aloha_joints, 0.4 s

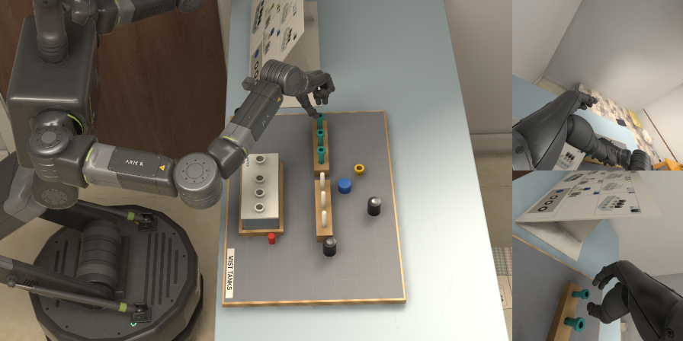R joints 97 20 -78 77 77 -60 -20, 638 -1 122, 33 -12 -94, 34 94 0, 33, tips 15 23 124, 23 70 125, 6 71 125, -10 40 66, -21 39 59. L joints 76 35 -5 97 73 -82 77, 573 215 415, 20 -95 -24, -97 -22 5, 96, tips 15 12 123, 21 -106 124, 4 -106 125, -13 -107 122, -28 -104 102. Torso joints 192. Base. Camera 559 -1422 1637, -4 63 -77, 100 -2 -7
[1.321, 0.611, -0.085, 1.689, 1.271, -1.439, 1.349, 1.00, 0.015, 0.012, 0.123, 0.021, -0.106, 0.124, 0.004, -0.106, 0.125, -0.013, -0.107, 0.122, -0.028, -0.104, 0.102, 1.688, 0.353, -1.365, 1.343, 1.350, -1.041, -0.343, 0.34, 0.015, 0.023, 0.124, 0.023, 0.070, 0.125, 0.006, 0.071, 0.125, -0.010, 0.040, 0.066, -0.021, 0.039, 0.059, 0.192, 0.000, 0.000, 0.000]

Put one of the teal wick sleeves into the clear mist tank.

[1.321, 0.610, -0.085, 1.688, 1.271, -1.439, 1.348, 1.00, 0.015, 0.012, 0.123, 0.021, -0.106, 0.124, 0.004, -0.106, 0.125, -0.013, -0.107, 0.122, -0.028, -0.104, 0.102, 1.673, 0.352, -1.368, 1.341, 1.340, -1.027, -0.344, 0.34, 0.015, 0.023, 0.124, 0.023, 0.070, 0.125, 0.006, 0.071, 0.125, -0.010, 0.040, 0.065, -0.021, 0.039, 0.059, 0.192, 0.000, 0.000, 0.000]
